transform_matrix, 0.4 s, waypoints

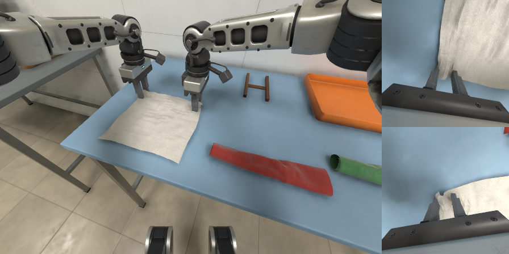R 507 -20 13, -2 0 -100, -95 32 2, 28. L 576 177 13, -2 1 -100, -95 31 2, 28. Base. Head 0 49. Camera 117 0 345, 66 0 -75, 0 -100 0
right matrix: -0.315 -0.949 -0.020 0.507 -0.949 0.315 -0.003 -0.020 0.010 0.018 -1.000 0.013; gripper: 0.028
left matrix: -0.308 -0.951 -0.023 0.576 -0.951 0.308 0.007 0.177 0.000 0.024 -1.000 0.013; gripper: 0.028
base: 0.000 0.000 0.000
head: 0.000 0.849

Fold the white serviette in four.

right matrix: -0.315 -0.949 -0.020 0.504 -0.949 0.315 -0.001 -0.019 0.007 0.019 -1.000 0.010; gripper: 0.022
left matrix: -0.308 -0.951 -0.021 0.573 -0.951 0.308 0.006 0.179 0.001 0.022 -1.000 0.010; gripper: 0.021
head: -0.001 0.850
